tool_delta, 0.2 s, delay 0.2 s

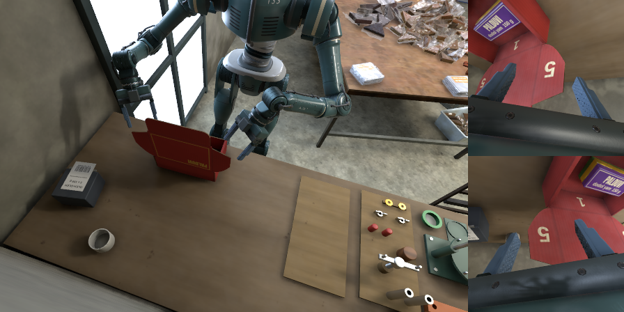R -288 691 608, 21 80 -56, 95 -3 31, 82. L 44 680 500, -54 78 -31, 48 -2 -88, 85. Base. Camera 878, 5 83 56, 100 -6 0

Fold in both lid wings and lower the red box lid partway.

R476474497488496482504 L485513503500500500500 B500500500
